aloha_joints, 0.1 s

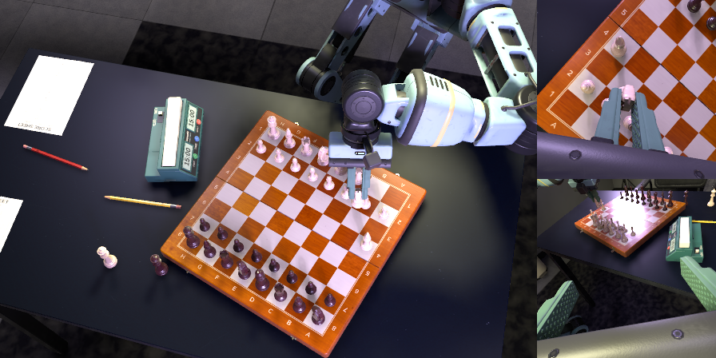R joints 43 64 49 143 -58 75 0, 339 -262 264, 49 78 -38, 85 -52 1, 110. L joints 129 55 -75 112 -108 105 87, 560 326 117, 32 24 -91, 59 -81 0, 13. Torso joints 228. Base. Camera 1041 638 1232, -31 -37 -88, -65 76 -8
[2.245, 0.967, -1.304, 1.954, -1.885, 1.834, 1.521, 0.11, 0.758, 1.110, 0.859, 2.502, -1.006, 1.317, -0.003, 1.00, 0.228, 0.000, 0.000, 0.000]

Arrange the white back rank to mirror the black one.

[2.227, 1.112, -1.266, 2.101, -1.835, 1.816, 1.462, 0.00, 0.758, 1.110, 0.859, 2.503, -1.007, 1.317, -0.003, 1.00, 0.228, 0.000, 0.000, 0.000]
